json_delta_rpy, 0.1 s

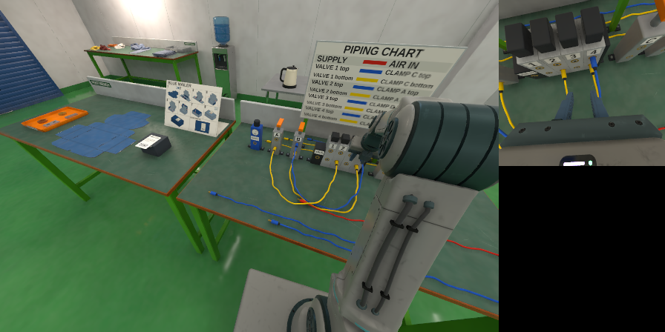R 629 -118 153, 41 -9 -91, -21 -98 0, 32. Base. Camera 3 173 607, 70 20 -68, 27 -96 0

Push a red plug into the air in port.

{"arm": {"position": {"x": -12.3, "y": -24.7, "z": 0.8}, "rotation": {"roll": 0.0, "pitch": 0.1, "yaw": -4.1}}}
